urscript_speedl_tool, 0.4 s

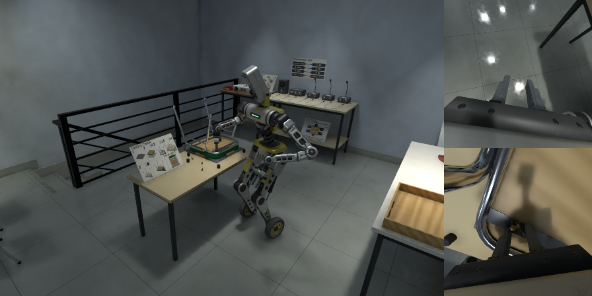R -46 1017 2312, 0 100 0, -2 0 100, 30. L 234 1000 1640, -47 85 -24, -45 0 89, 34. Base. Camera 1720, 0 40 92, 100 0 0

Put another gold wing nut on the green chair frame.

speedl(in_tool([0.001, -0.001, 0.002, 0.00, 0.00, -0.02]), a=5) # right
rq_move(246) # right
speedl(in_tool([0.000, 0.000, 0.000, 0.00, 0.00, 0.00]), a=5) # left
rq_move(177) # left
set_base([0.000, 0.000, 0.000])
